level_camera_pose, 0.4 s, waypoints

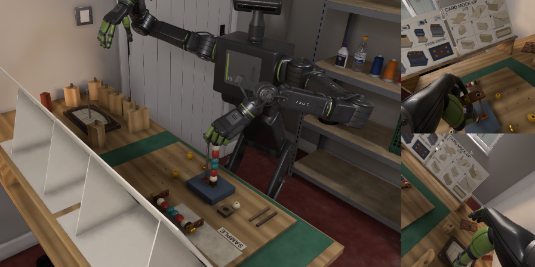R -289 415 1391, 0 100 0, -61 0 -79, 96, tips 15 -12 123, 21 106 124, 4 106 125, -13 107 122, -28 104 102. L 73 608 1009, -28 92 26, 75 4 66, 11, tips 18 -29 106, 18 -65 108, 6 -45 63, -10 -43 56, -22 -42 51. Base. Camera 817, 2 50 87, 100 -5 0
R428604598500600500439500421096t500500500i500500500m500500500r500500500l500500500 L518652502472592526575504566011t500500500i500500500m500500500r500500500l500500500 B500500500

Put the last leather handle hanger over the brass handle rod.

L518652502472592526575504566021t499507501i499493499m500502508r500502506l500502505
